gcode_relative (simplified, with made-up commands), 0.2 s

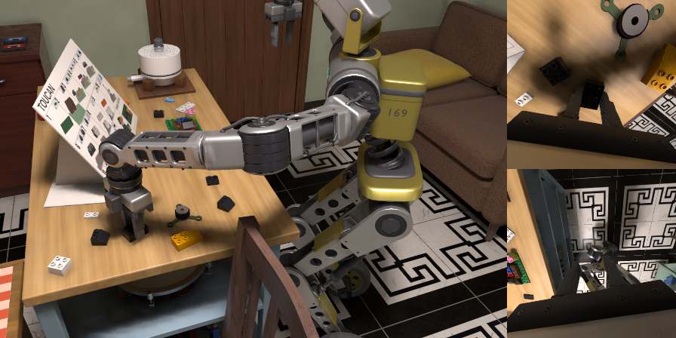R 270 -300 1026, 0 0 -100, -76 -65 0, 42. L 495 441 838, 0 0 -100, -81 58 0, 31. Base. Camera 127 1110 1509, 13 -81 -57, -98 -17 2

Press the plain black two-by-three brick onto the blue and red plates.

T2 G91 G1 X0.0 Y0.0 Z0.0 A0.0 B0.0 C0.0 S18.5
